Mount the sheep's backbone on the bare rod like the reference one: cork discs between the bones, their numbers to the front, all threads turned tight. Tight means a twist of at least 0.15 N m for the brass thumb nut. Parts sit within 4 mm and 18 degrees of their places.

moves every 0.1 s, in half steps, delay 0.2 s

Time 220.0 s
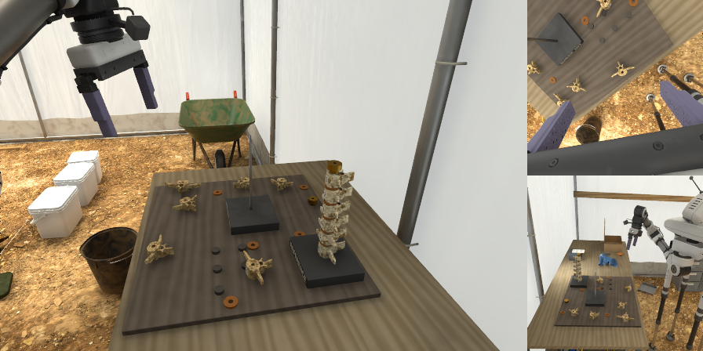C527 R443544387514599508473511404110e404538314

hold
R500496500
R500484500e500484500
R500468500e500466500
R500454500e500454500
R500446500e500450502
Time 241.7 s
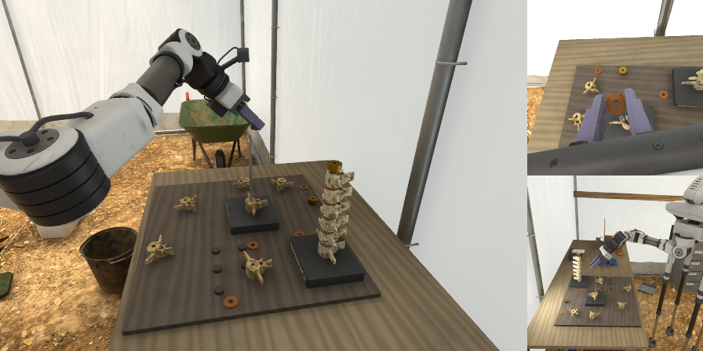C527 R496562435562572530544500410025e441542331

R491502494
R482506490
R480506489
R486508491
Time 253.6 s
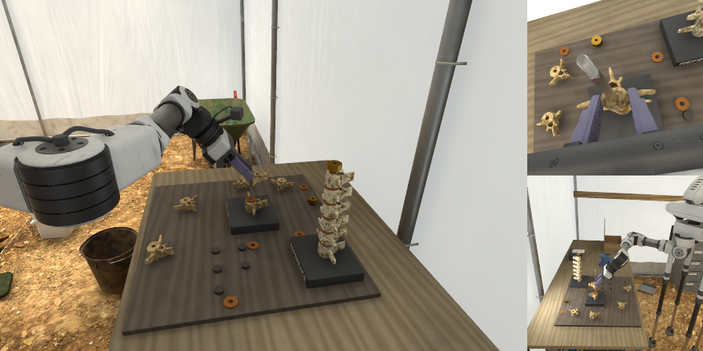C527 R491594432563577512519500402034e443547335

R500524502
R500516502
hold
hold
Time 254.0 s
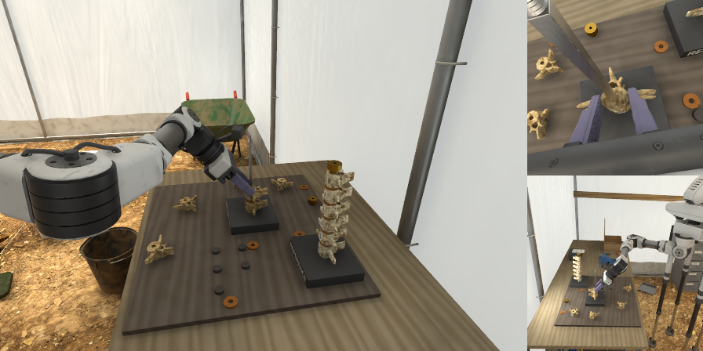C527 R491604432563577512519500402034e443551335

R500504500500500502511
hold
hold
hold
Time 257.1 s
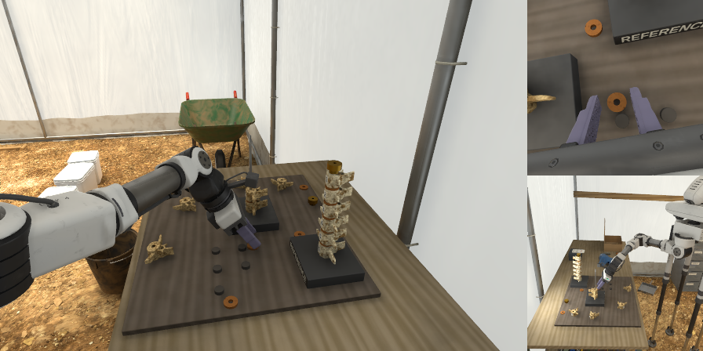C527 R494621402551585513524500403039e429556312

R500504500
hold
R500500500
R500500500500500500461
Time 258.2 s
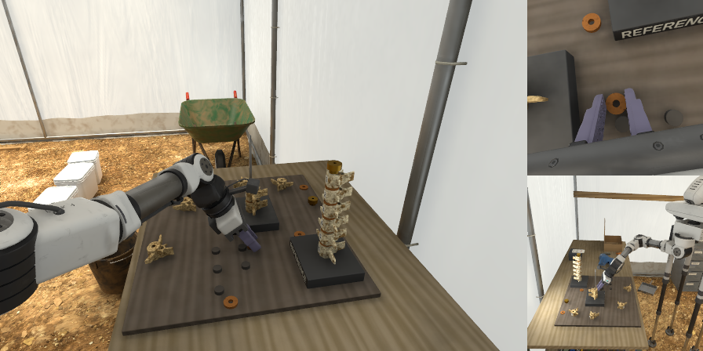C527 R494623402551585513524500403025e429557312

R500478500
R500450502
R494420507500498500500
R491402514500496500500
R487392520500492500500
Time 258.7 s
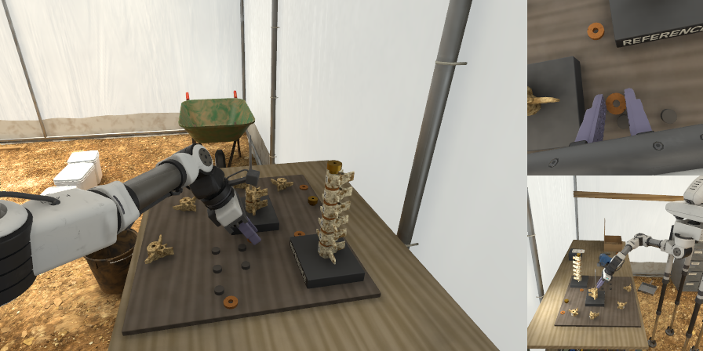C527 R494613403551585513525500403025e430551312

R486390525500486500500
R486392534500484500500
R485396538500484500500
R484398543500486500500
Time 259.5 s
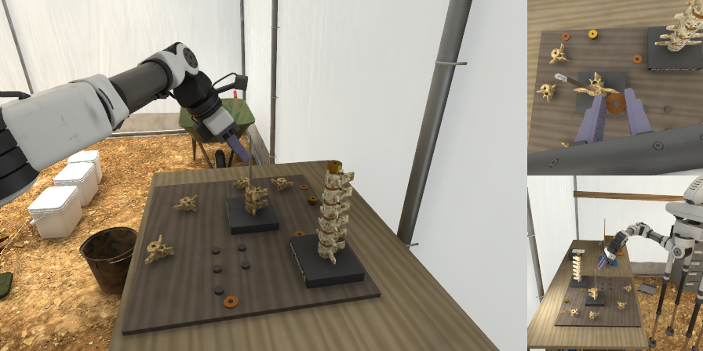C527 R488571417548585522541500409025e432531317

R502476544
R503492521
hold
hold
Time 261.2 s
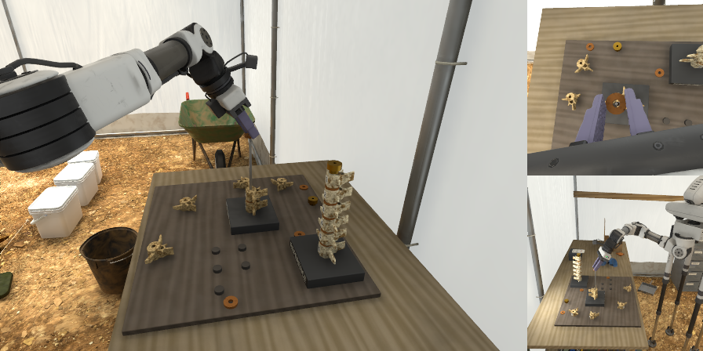C527 R492567433548585523544500410025e439527332

R500534500
R500550500
R500566500
R500574500
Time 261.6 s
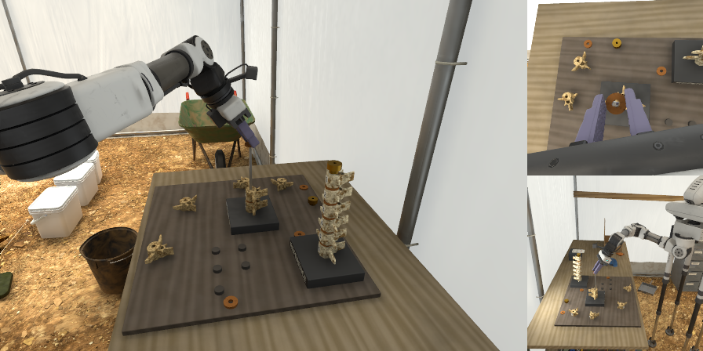C527 R492574433548585523544500410025e440531332

R500574500
R500574500
R500572500
R500558500
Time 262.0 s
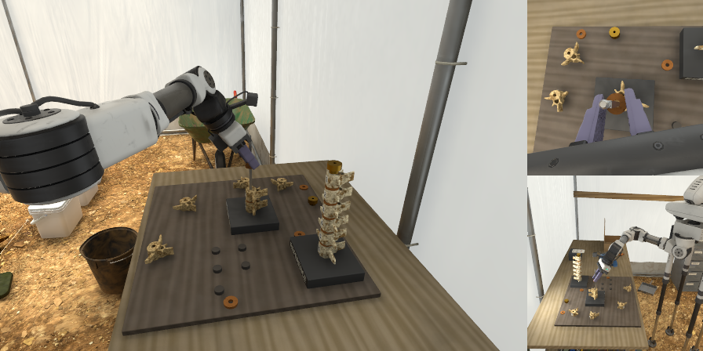C527 R492590433548585523544500410025e441539331

R500540500
R500524500
R500514500
R500508500
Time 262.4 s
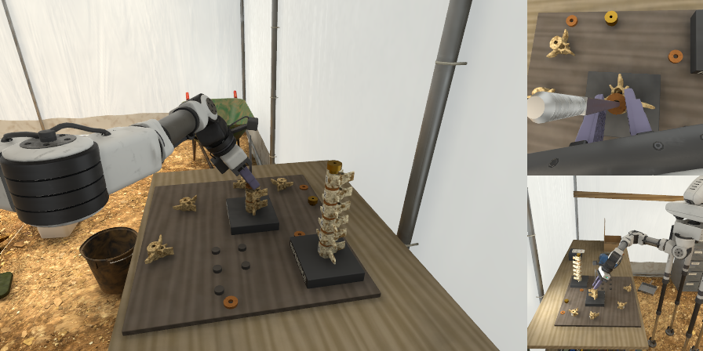C527 R492600433548585523544500410025e441544331

hold
hold
R500506500500502502511
hold
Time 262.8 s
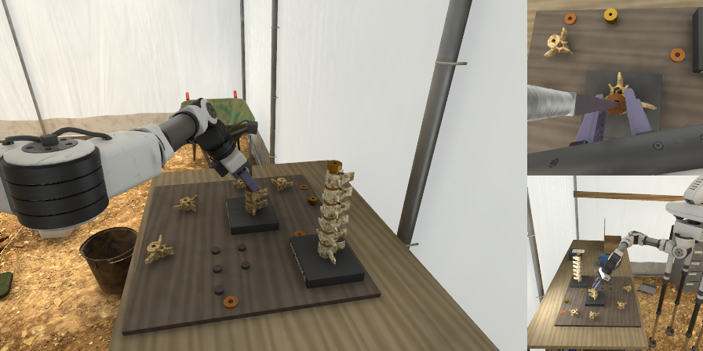C527 R492602433548585524544500410025e441545331

hold
hold
R500504500
R500500500
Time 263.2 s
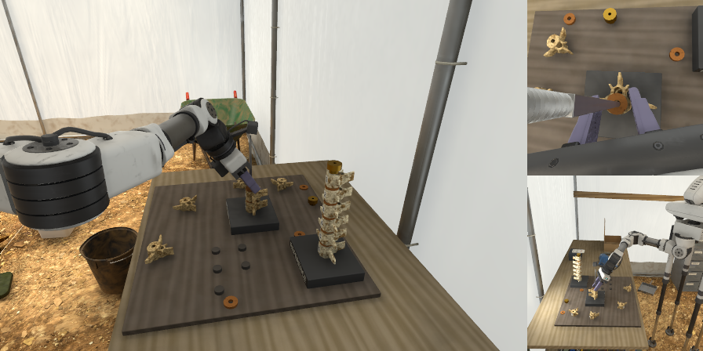C527 R492602433548585523544500410036e441545332

hold
hold
R485484492
R468470486e489474477
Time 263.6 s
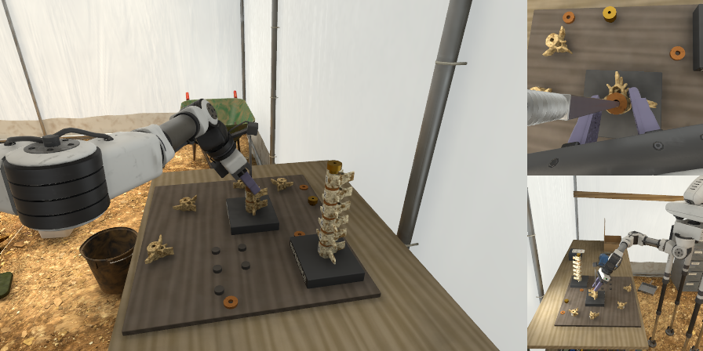C527 R492602433547585523544500410036e441545332

R449474480
R435490479500500500532
R420512475
R407528476
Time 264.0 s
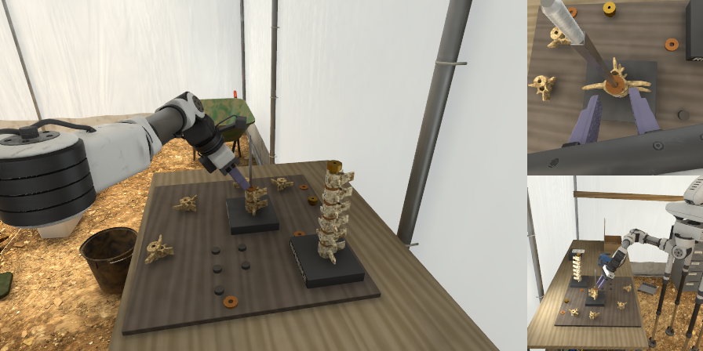C527 R484598430548585523544500410036e440541328

R399538474500498500500
R402540473500494500500
R417534477500482502500
R433528480497470503500
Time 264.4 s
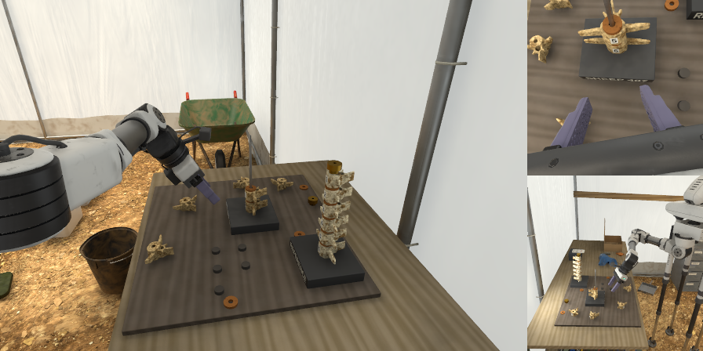C527 R462605423548585524545500411068e435544319

R447526481497464503500
R457522482500462502500e463492454
R465520475500460502500
R470518468498460501500
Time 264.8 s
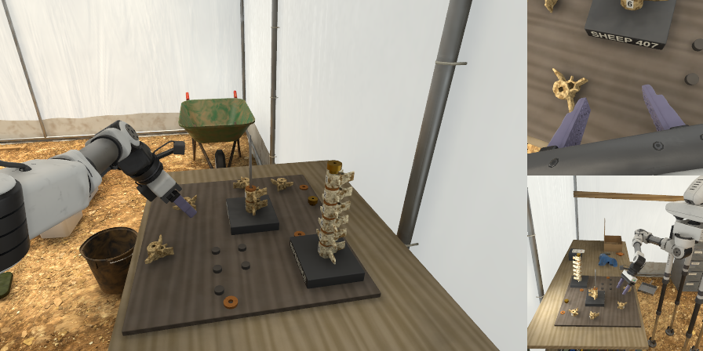C527 R449610419539586534566500424068e428545309

R478514464498462501500
R482508461497462503500
R488504456497462503500
R490502455496460501500
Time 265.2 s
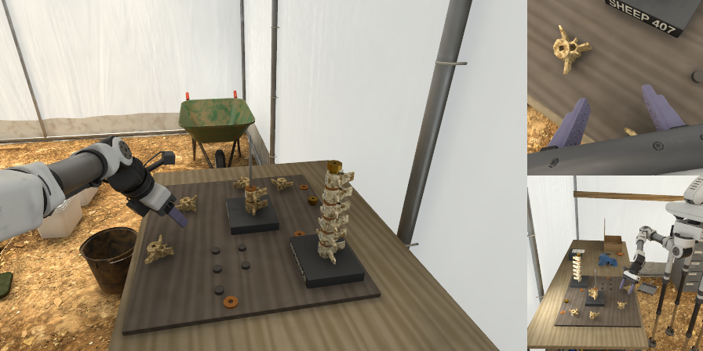C527 R444613413529586542582500443068e420541302

R492500455496460499500
R494500454498462501500
R495500452498462501500
R495498452498466501500
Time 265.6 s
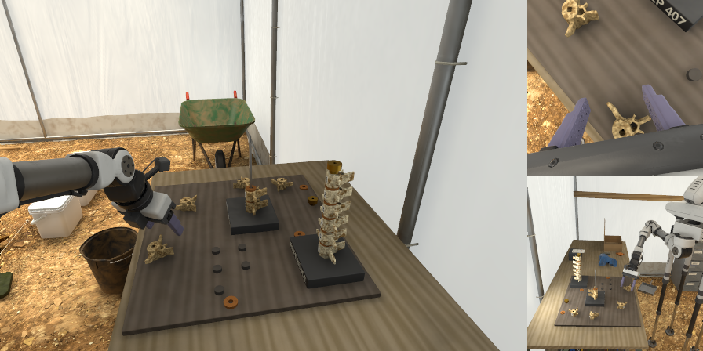C527 R443613403515587546595500469068e410530295

R496496456498474500500
R498496463498484500500
R499500477
hold
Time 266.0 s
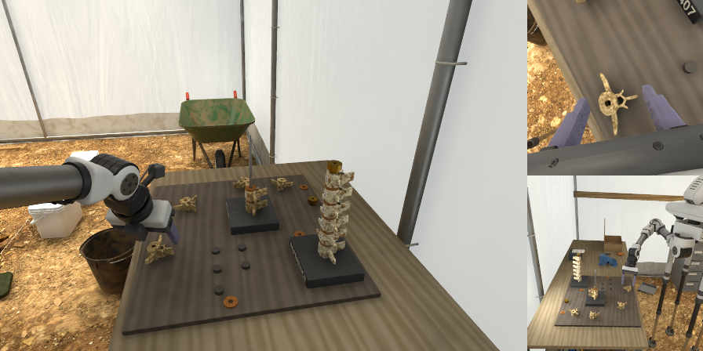C527 R442612392504588547600500491068e400528289

hold
R500500500
R500500500
R501502504
R502508509
R502518511
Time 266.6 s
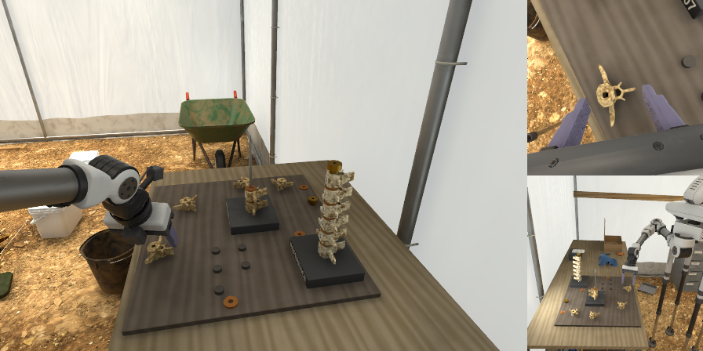C527 R442613391504588547600500491068e400528289

R502528511
R502530509
R501526502
R500518500
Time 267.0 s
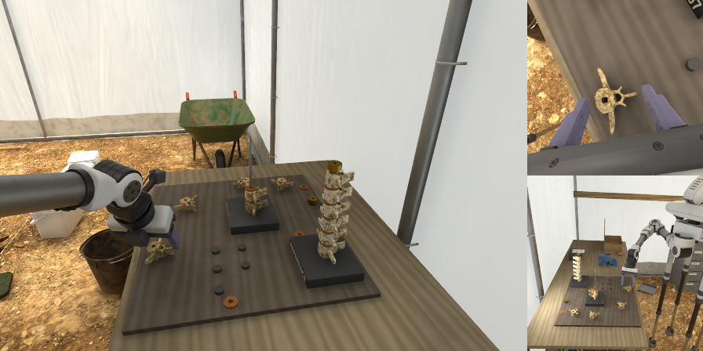C527 R442617393504588547600500491068e404530291

R500512500
R500506500
hold
hold
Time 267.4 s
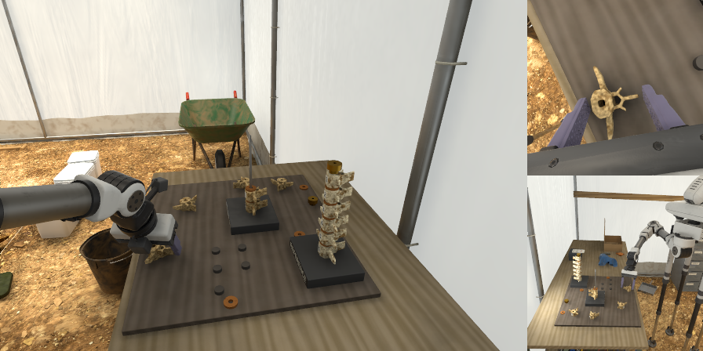C527 R442621394504588547600500491068e405532291

R500500500500500500460
R500500500500500500460
R500500500500500500460
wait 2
R500500500500500500460
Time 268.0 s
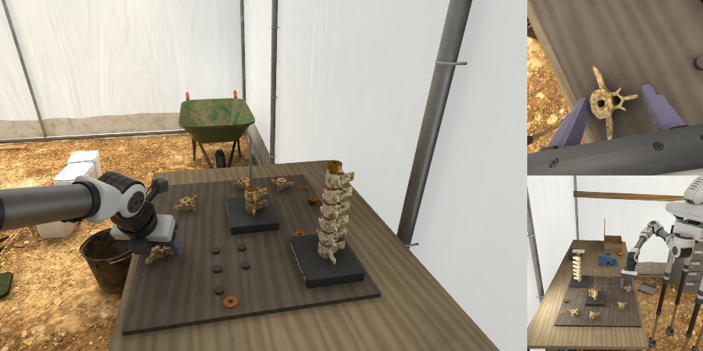C527 R442621394504588547600500491061e405532291

R500500500500500500490
R500500500500500500490
R500500500500500500490
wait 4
R502480500
R507456504500498500500
R523434514500496500500
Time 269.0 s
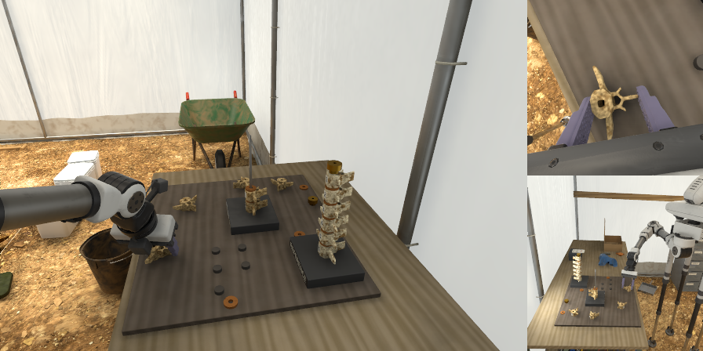C527 R442621394504588547600500491055e405532291

R539422526500494500500
R554418533500492500500
R563422537500490500500
R567426538500490500500
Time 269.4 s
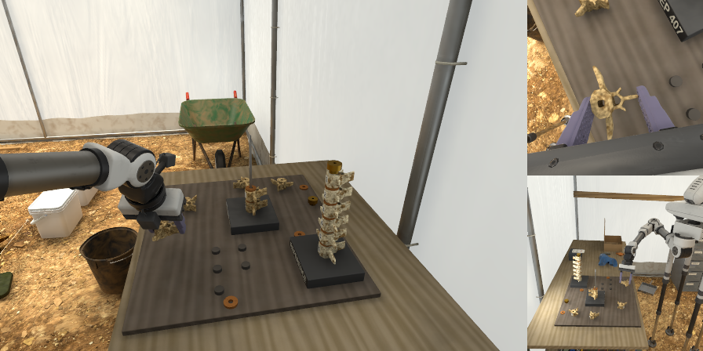C527 R450604398502588547600500496055e407525294

R569426539502490500500
R567426536502490500500
R567428536500490500500
R569428537500490500500
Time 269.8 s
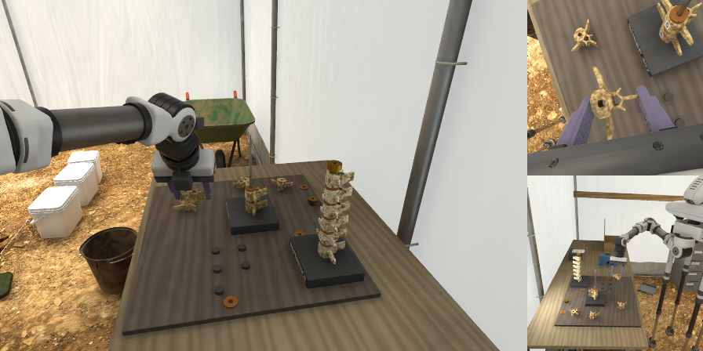C527 R465588407498588547600501503055e417524303

R569430537500490498500
R570432541500490498500
R570436545500490500500
R564442550500490500500
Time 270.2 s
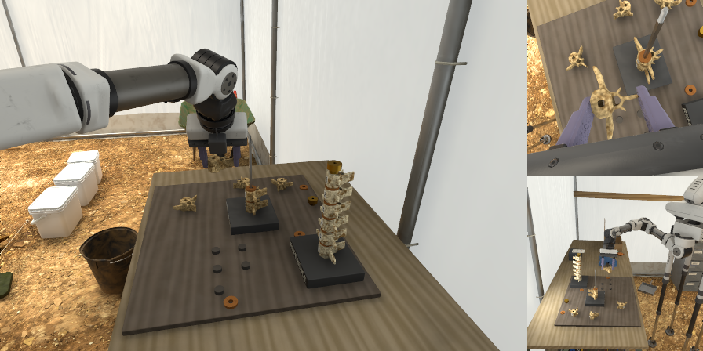C527 R479573415494588547599500511055e428522315

R554452552500492500500
R539466546500496498500
R525480535500498498500
R512492517
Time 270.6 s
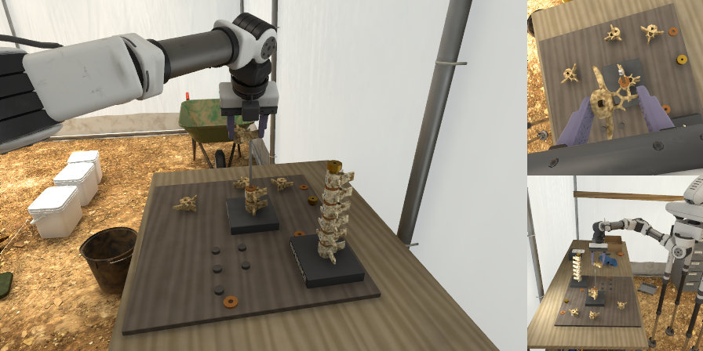C527 R491562426491588546598501517055e436520330

hold
R500500500
hold
R500500502
R505502514
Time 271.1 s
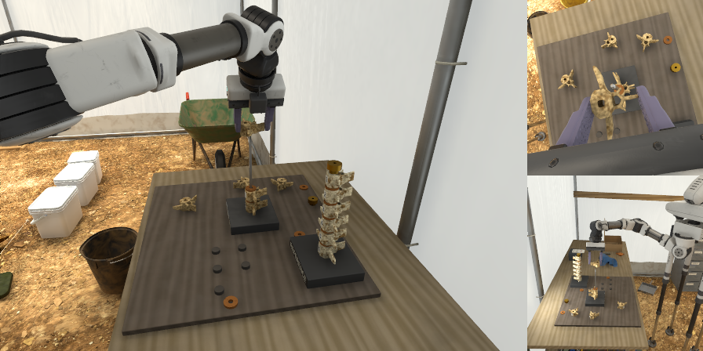C527 R492561428491588546598500518055e438520333

R509504525
R510506527
R510508521
R504508511
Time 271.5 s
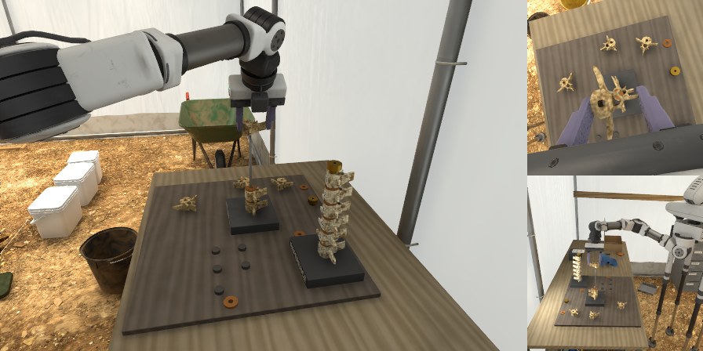C527 R493561431491588546598500518055e439520335

R501508504
R500512500
R500516500
R500520500
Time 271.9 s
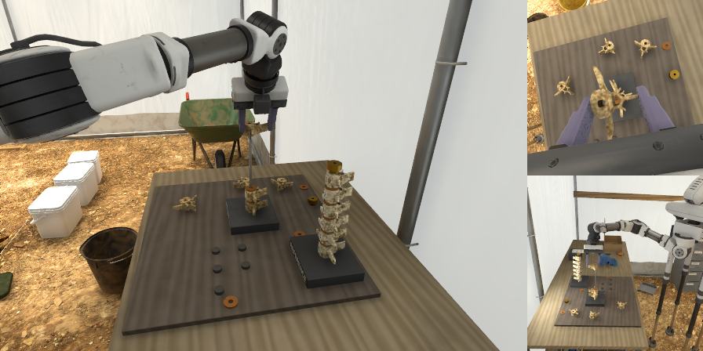C527 R494563434492588546598500518055e440521338

R500524500
R500528498
R500534498
R500548500
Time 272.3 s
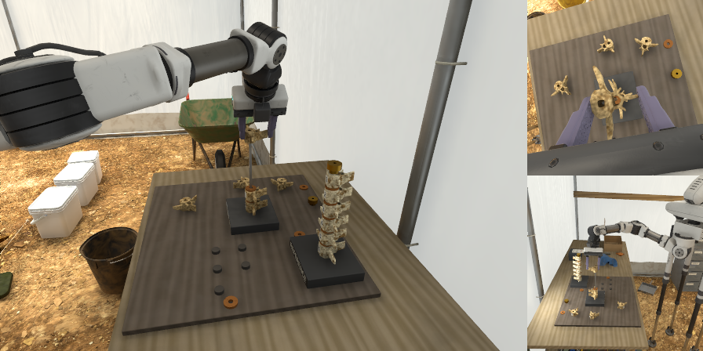C527 R494568434492588546598500518055e440523337

R500562500
R500570500
R500570500
R500570500
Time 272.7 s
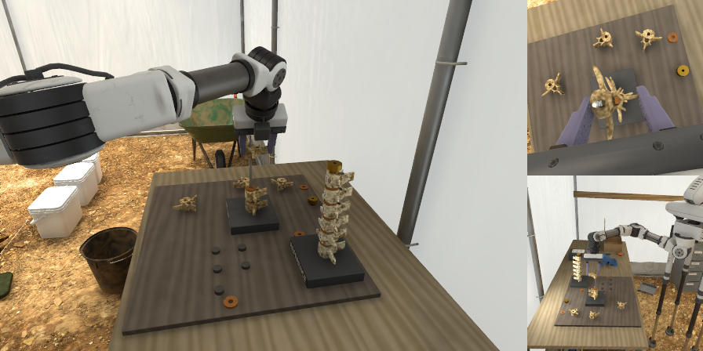C527 R494581433491588546598500518055e442530336

R500568500
R500556500
R500540500
R500524500
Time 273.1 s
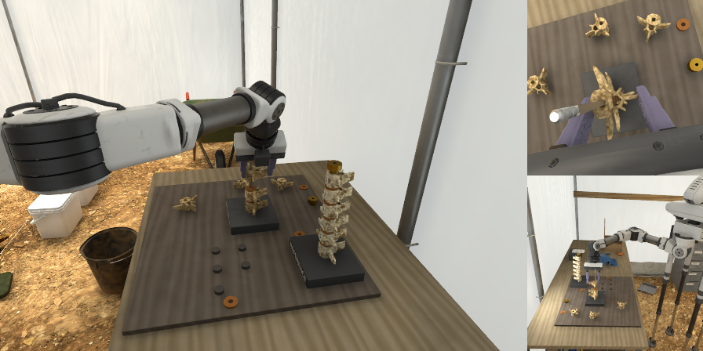C527 R494594433491588546598500518055e442536335

R500514500
hold
R500504500
hold
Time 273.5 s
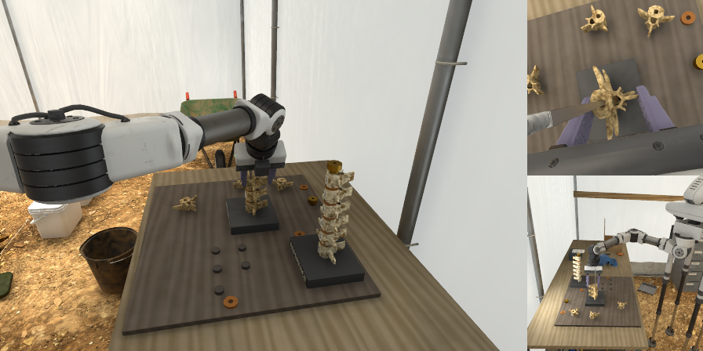C527 R494598433492588546598500518055e443539335

hold
R500504500498500500511
hold
hold
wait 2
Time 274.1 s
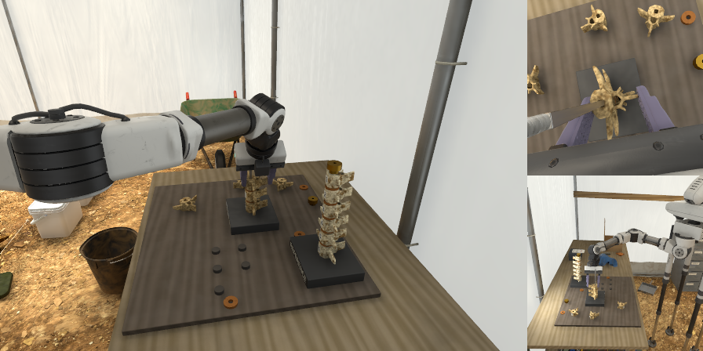C527 R494599433492588546598500518055e443539336

hold
hold
hold
R502482484500502500500e494486488
R508462467500504500473e487474476
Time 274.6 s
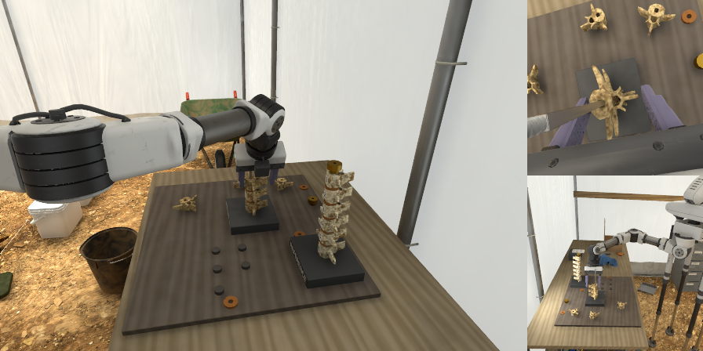C527 R494599433492589546598500518066e443539336

R518442449502514500500e483468467
R530434443502526500500e476462462
R544436451502534500500e481460475
R556444464502538500500
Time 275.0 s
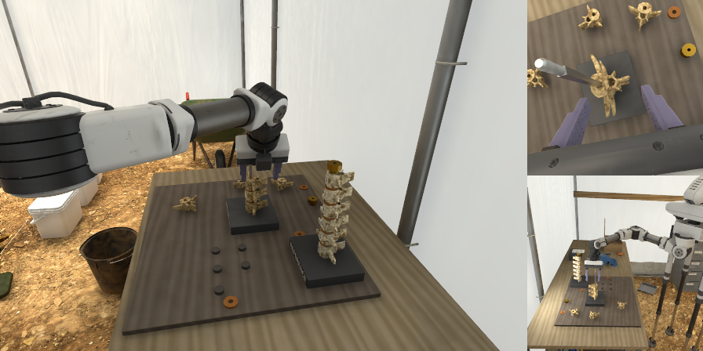C527 R498588424496588547600500507053e439532329

R569456477502540500500
R576464489500538500500
R582472503500538500500
R584478511502540499500
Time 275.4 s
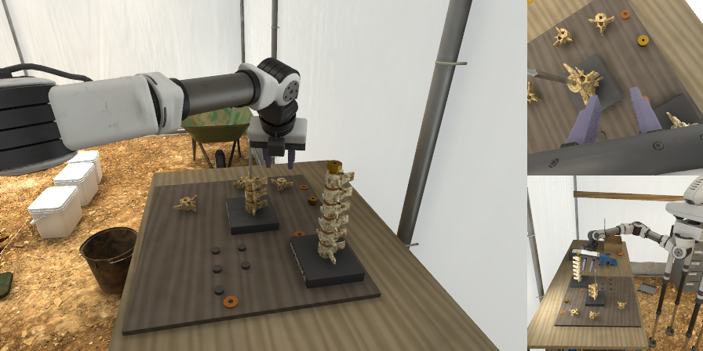C527 R510579419508588548598501482039e438527329

R578488525502540499500
R573498540500538498500
R559510557500538498500
R544522566500540498500
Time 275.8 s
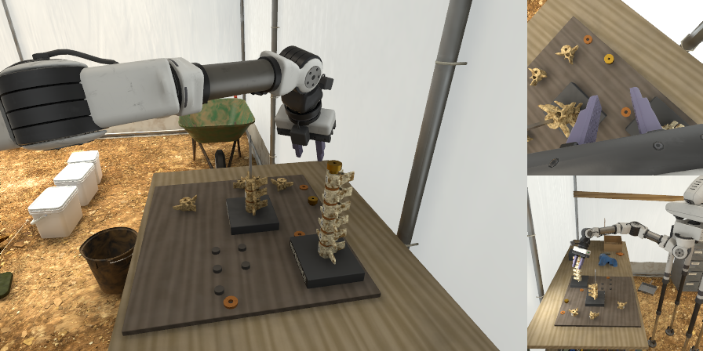C527 R529575424523587543588501452039e443525344

R527532570500540498500
R512540571501540496500
R501546568501540496500
R493548566500538498500
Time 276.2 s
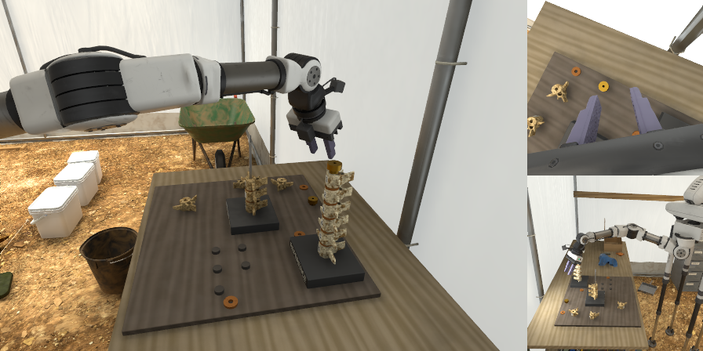C527 R536581438536587535570500428039e445524358

R487550563500538498500
R484550560500540498500
R482550559500540498500
R482550559502540499500
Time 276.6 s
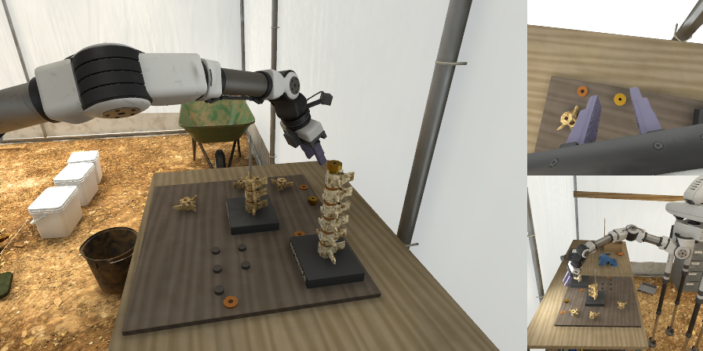C527 R533592451545586524547500412039e446524372

R482554558502540499500e494528577
R483556554500538498500e494544577
R486562552498536500500
R493562548500534500500
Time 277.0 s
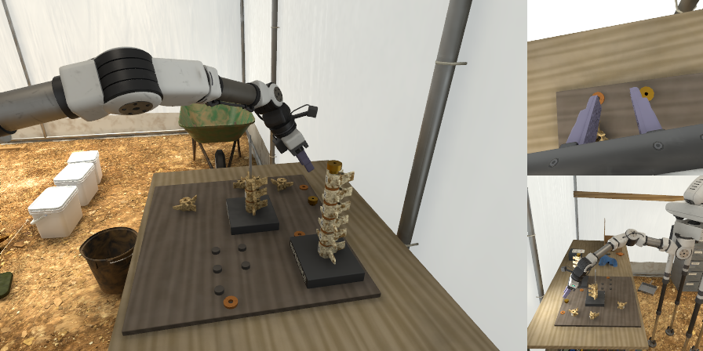C527 R530601462551585512523500403039e445527384

R500552535500522498500
R506536518500510498500
R505518505500504500500
hold
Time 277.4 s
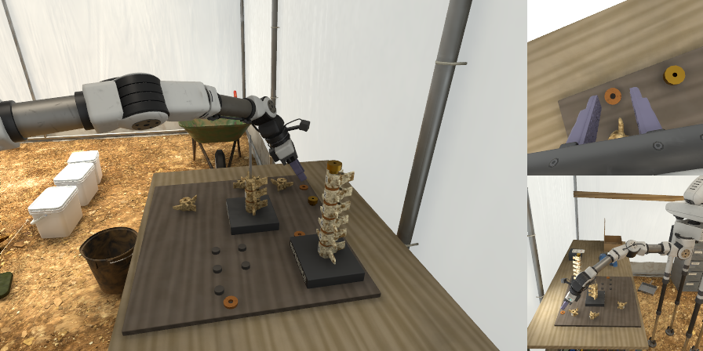C527 R529613471553585501503500400039e441541403

hold
hold
hold
R506508501
R509516504
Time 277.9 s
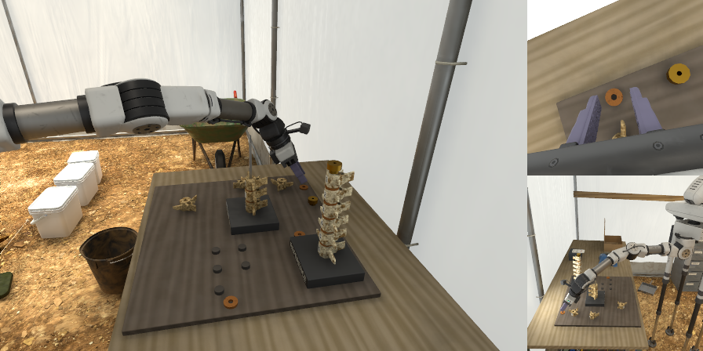C527 R529614471553585501502500400039e441542404

R511530507
R513534507
R510530502
R504520501
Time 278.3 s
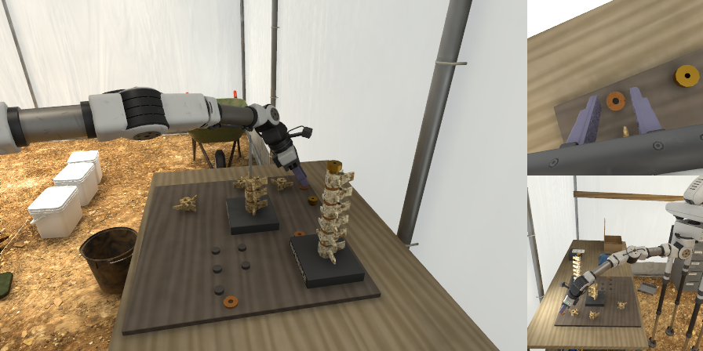C527 R531619472553585501502500400039e439547407

hold
hold
R500500500
hold
